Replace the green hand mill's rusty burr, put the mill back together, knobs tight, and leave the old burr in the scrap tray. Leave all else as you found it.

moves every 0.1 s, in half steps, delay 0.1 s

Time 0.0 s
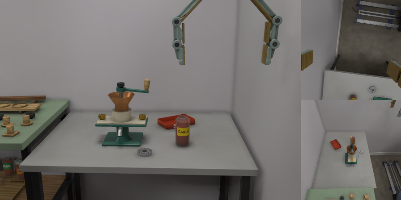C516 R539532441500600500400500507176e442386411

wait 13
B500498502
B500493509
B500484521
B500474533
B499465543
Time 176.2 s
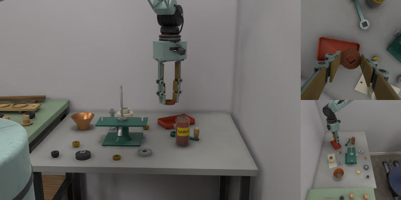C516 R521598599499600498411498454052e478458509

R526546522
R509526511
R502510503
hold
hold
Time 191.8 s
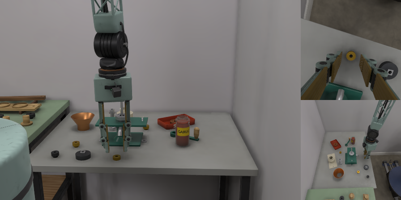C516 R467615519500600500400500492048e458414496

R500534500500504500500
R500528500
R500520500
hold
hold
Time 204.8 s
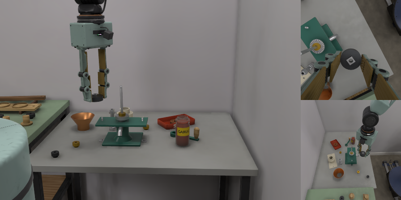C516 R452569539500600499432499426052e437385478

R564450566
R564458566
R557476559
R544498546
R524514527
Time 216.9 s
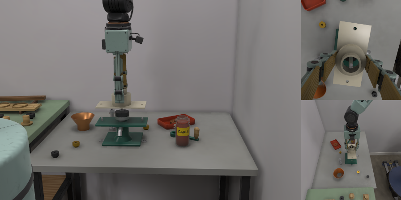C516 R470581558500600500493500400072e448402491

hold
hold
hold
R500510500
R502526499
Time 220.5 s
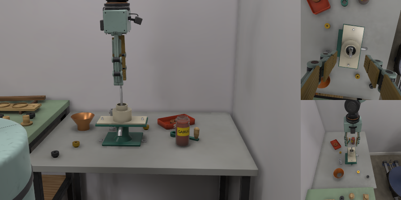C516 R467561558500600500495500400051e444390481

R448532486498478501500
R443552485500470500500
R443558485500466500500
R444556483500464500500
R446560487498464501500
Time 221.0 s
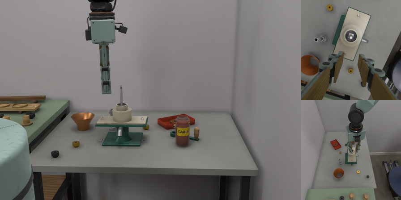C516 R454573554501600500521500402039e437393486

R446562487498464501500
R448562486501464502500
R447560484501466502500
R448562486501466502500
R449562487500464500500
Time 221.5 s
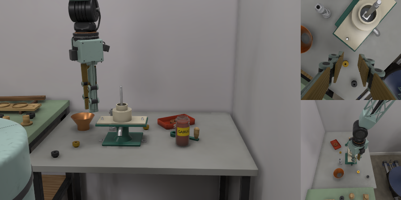C516 R440590550501600500552500414039e430402495

R451562486501464502500
R452564488499468503500
R456568488499472503500
R466560491501480502500
R480544494
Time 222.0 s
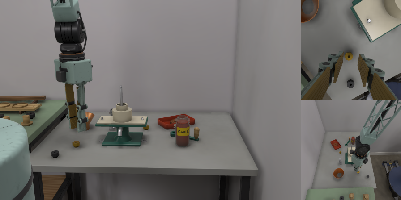C516 R428608547500600499573499432039e423413504

R492524498501498502500
hold
hold
hold
hold
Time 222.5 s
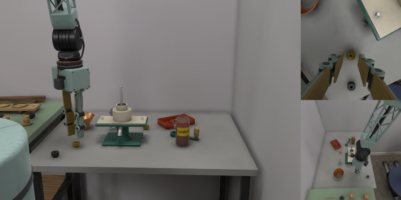C516 R427611546500600500574500433039e423416505

R500508500
R500518500
R500530500500498500500
R499536498
R499532498
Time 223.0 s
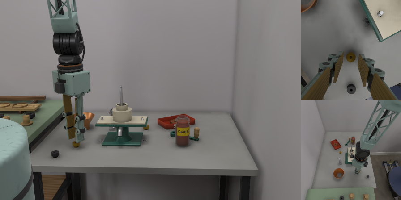C516 R427616546500600500575500434039e423420508

R500520500
R500506500502500499500
hold
hold
R500500500500500500461
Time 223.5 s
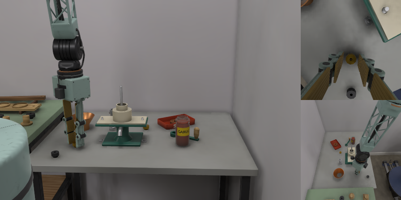C516 R427619546500600500575500433039e423422509

hold
hold
hold
hold
hold
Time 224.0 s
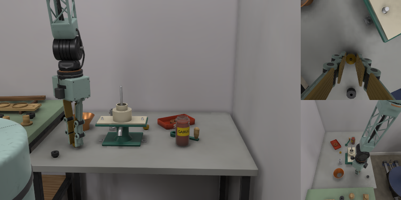C516 R427619546500600500575500433026e423422509

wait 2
R500486500
R501468502
R507438503500492500500
R514418507500484500500
R530408517498480501500
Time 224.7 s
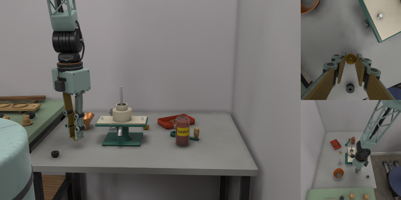C516 R428607547500600501578500438026e423413504

R548412526497476499500
R567426538497474499500
R579444545498474501500
R577468543500478500500
R566486536502482499500
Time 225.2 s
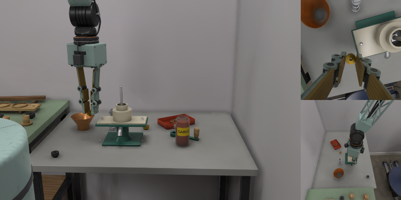C516 R445590557499600499590501457026e434405496

R543506522
R519520511
R506518501
R502504499501500497500
R500498500
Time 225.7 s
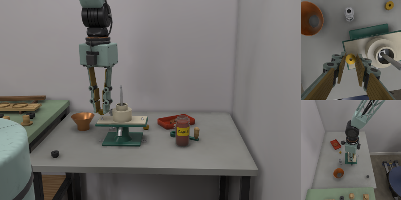C516 R451592560500600500592500461026e437408498

hold
R500502500
R500510500
R500518500
R500520500
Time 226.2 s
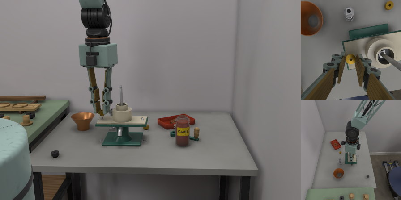C516 R451594560500600500592500461026e437409499

R500516500
R500510500
R500506500
hold
hold
R500502500500534500500
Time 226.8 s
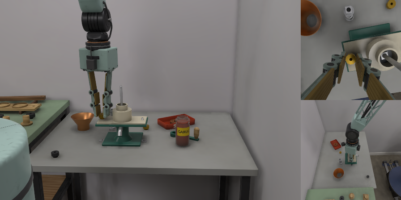C516 R451596560500600500592500461026e438411500

R500502500500568500500
R500502500500582500500
R500502500502584499500
R500502500500584500500
R500502500500584500500
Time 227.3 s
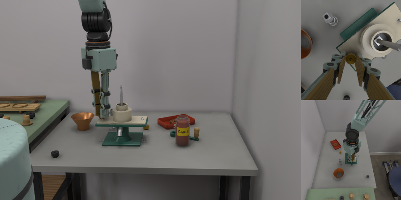C516 R451596560501600500551500414026e437411500

R500502500500584500500
R500502500500584500500
R500502500500582500500
R500502500501582502500
R500502500500584500500
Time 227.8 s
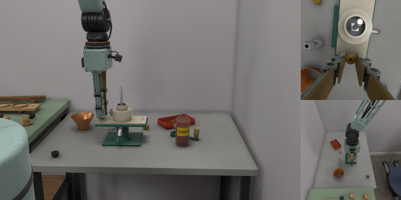C516 R451596560500600500475500403026e437411500

R500502500500584500500
R500502500500584500500
R500502500501582502500
R500502500502582499500
R500502500500584500500
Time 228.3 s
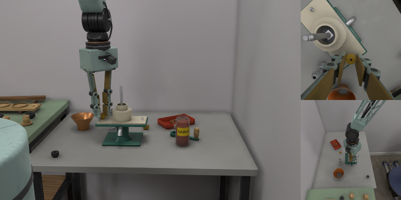C516 R451596560500600500414500449026e437411500

R500502500500584500500
R500502500500582500500
R500502500500582500500
R500502500500584500500
R500502500500584500500
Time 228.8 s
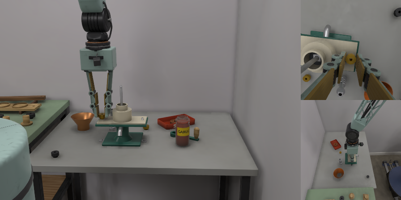C516 R451596560500600500405500532026e437411500

R500502500500582500500
R500502500500582500500
R500502500500584500500
R500502500500584500500
R500502500500582500500
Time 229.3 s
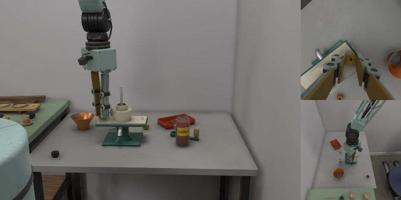C516 R451596560501600500455500590026e437411500

R500502500501582502500
R500502500500584500500
R500502500500584500500
R500502500503584501500
R500502500501582502500
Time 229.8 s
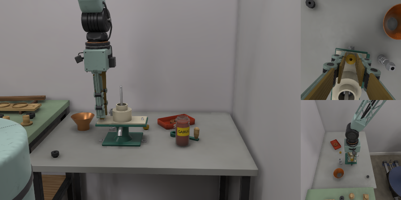C516 R451596560500600500524500597026e438411500

R500502500500582500500
R500502500502584499500
R500502500500584500500
R500502500500582500500
R500502500500584500500
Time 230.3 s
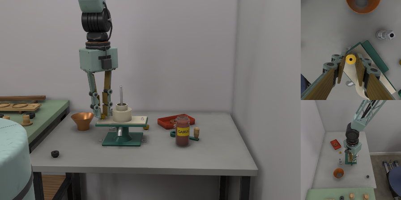C516 R451596560500600500589500545026e437411500

R500502500500584500500
R500502500502572499500
R500502500502540499500
R500502500500512500500
hold
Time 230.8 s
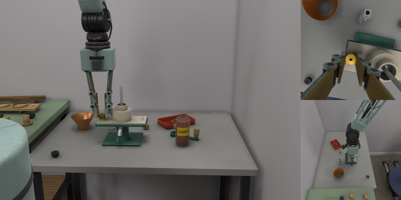C516 R451596560500600500600500497026e438411500

R500502500500500500500
R500502500500500500510
hold
hold
hold
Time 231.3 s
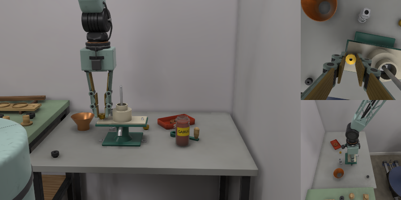C516 R451597560500600500600500497036e438411500

hold
hold
R501500502500490500500
R500500500500458500500
R500500500500430500500
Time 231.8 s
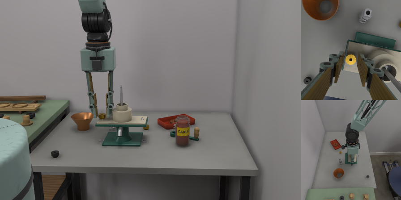C516 R451597560500600500599500510036e438411500

R500498500500418500500
R500500500500416500500
R500500500500416500500
R500500500500416500500
R500500500500416500500
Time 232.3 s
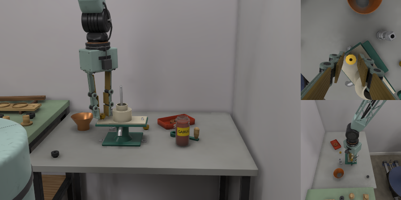C516 R451596560500600500557500582036e437411500

R500500500500418500500
R500500500500418500500
R500500500500418500500
R500500500500418500500
R500500500500418500500
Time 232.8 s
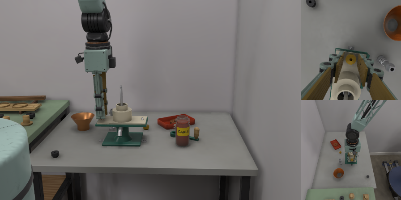C516 R451596560500600500491500600036e438411500

R500500500500416500500
R500500500500416500500
R500500500500418500500
R500500500499418498500
R500500500499416498500
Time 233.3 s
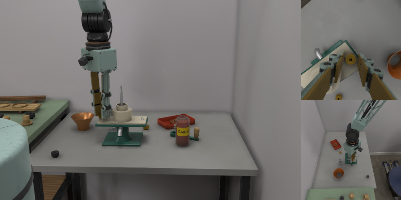C516 R451596560500600500423500564036e438411500

R500500500500416500500
R500500500500418500500
R500500500500418500500
R500500500500416500500
R500500500500416500500
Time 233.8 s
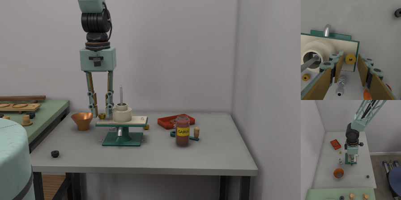C516 R451596560500600500400500491036e438411500

R500500500500418500500
R500500500499418498500
R500498500499418498500
R500500500500416500500
R500500500500416500500
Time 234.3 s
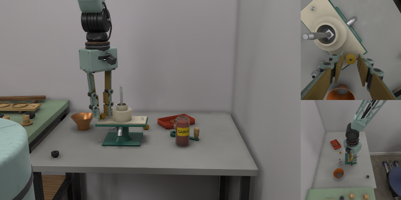C516 R451596560500600500436500423036e437411500

R500500500500418500500
R500500500500418500500
R500500500500418500500
R500500500500418500500
R500500500500416500500
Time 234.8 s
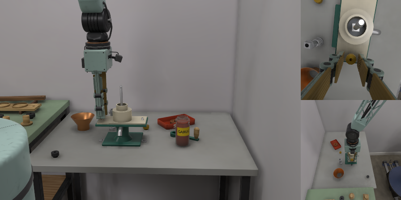C516 R451596560500600500508500400036e438411500

R500500500500416500500
R500500500500418500500
R500500500500418500500
R500500500500416500500
R500500500500416500500
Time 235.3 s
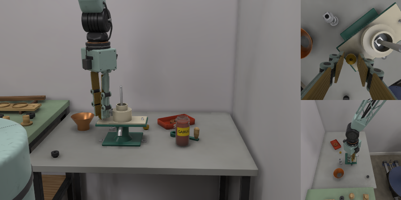C516 R451596560500600500576500435036e438411500

R500500500500432500500
R500500500500466500500
hold
hold
R500500500500500500464
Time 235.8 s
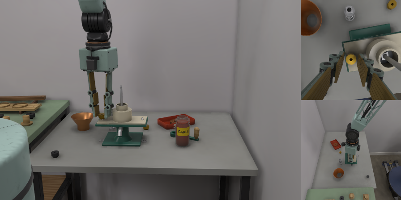C516 R451596560500600500592500462036e438411500

hold
hold
hold
hold
hold
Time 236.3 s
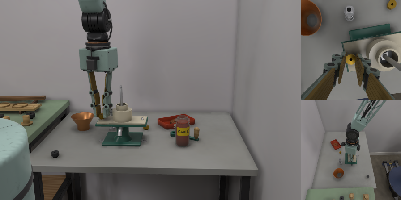C516 R451596560500600500592500462024e438411500

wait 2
R500500500500536500500
R500500500500570500500
R500500500500582500500
R500500500500584500500
R500500500500584500500
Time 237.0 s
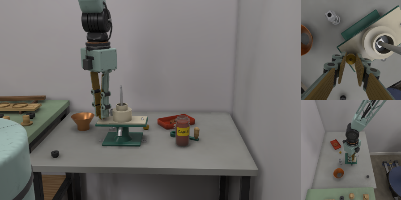C516 R451596560500600500557500418024e438411500

R500500500500582500500
R500500500500582500500
R500500500500584500500
R500500500500584500500
R500500500500582500500
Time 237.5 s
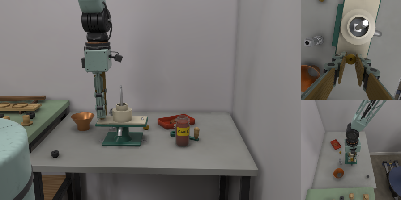C516 R451596560500600500483500402024e437411500

R500500500500582500500
R500500500500582500500
R500500500500584500500
R500500500500584500500
R500500500500582500500
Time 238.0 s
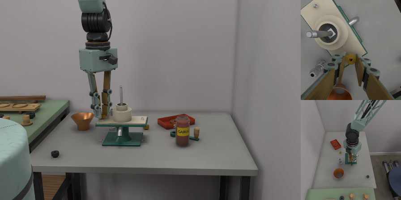C516 R451596560500600500414500449024e437411500

R500500500500582500500
R500500500500584500500
R500500500500584500500
R500500500500584500500
R500500500500582500500
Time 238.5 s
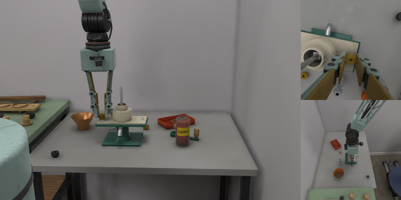C516 R451596560500600500401500517024e438411500

R500500500500582500500
R500500500500582500500
R500500500500584500500
R500500500502584499500
R500500500502582499500
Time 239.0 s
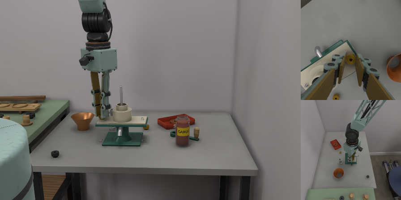C516 R451596560500600500442500582024e438411500

R500500500500582500500
R500500500500584500500
R500500500500584500500
R500500500500584500500
R500500500501582502500
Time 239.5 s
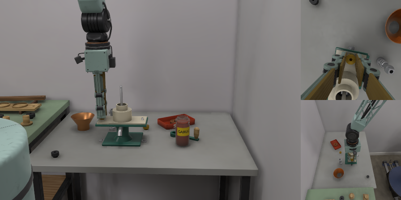C516 R451597560501600500516500599024e437411500

R500500500501582502500
R500500500500584500500
R500500500500584500500
R500500500500582500500
R500500500500582500500
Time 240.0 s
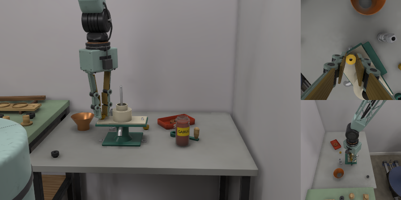C516 R451597560500600500581500559024e438411500

R500500500500584500500
R500500500500584500500
R500500500500572500500
R500500500500542500500
hold
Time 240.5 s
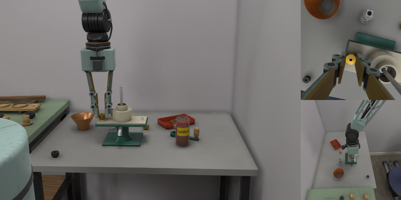C516 R451597560500600500600500497024e438411500

hold
R500500500500498500512
hold
hold
hold
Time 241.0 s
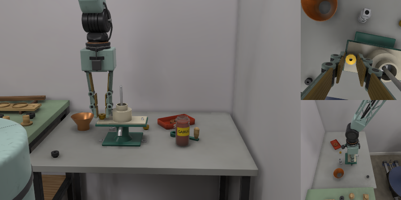C516 R451597560500600500600500497037e438411500

hold
R500500500500476500500
R500500500500442500500
R500500500500422500500
R500500500500416500500
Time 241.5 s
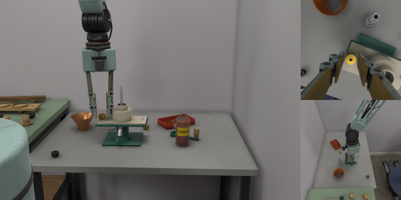C516 R451597560500600500595500532037e438411500

R500500500500416500500
R500500500500416500500
R500500500500418500500
R500500500500418500500
R500500500500416500500
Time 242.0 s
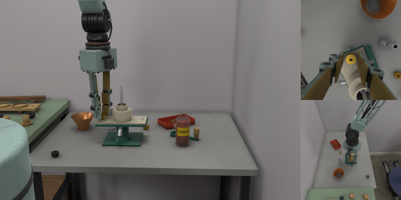C516 R451597560500600500544500590037e437411500

R500500500500416500500
R500500500500418500500
R500500500500418500500
R500500500500416500500
R500500500500418500500
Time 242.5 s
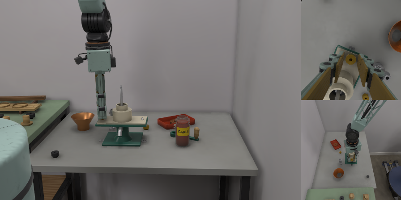C516 R451597560500600500468500595037e438411500

R500500500500418500500
R500500500500418500500
R500500500500416500500
R500500500500416500500
R500500500499418498500
